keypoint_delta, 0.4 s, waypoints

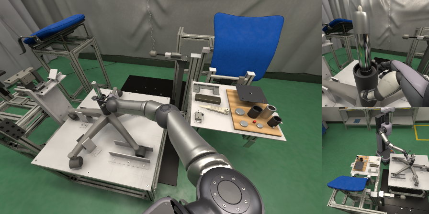R -334 562 544, -72 67 18, 24 -1 97, 59, tips 14 4 104, 18 75 105, 3 76 105, -11 72 102. Base. Head -35 48. Camera 580, 0 74 67, 100 0 0

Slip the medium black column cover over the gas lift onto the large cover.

R646462500487501539551499559t499487499i500513500m500512500r500516500 B500500500
